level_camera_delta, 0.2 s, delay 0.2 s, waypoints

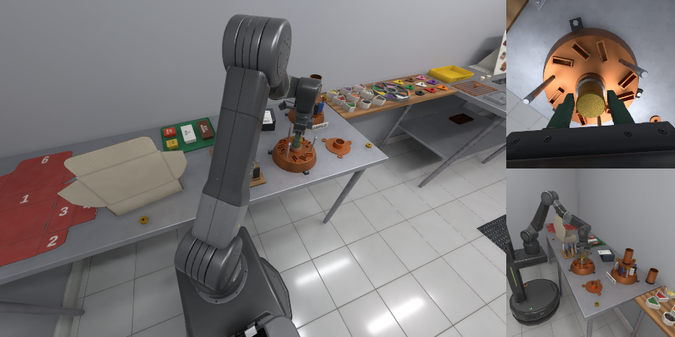R 194 535 622, 0 100 0, 33 0 94, 49. Base. Head -26 49. Camera 636, 0 76 65, 100 0 0

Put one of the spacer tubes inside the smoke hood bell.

R500496500501501500499
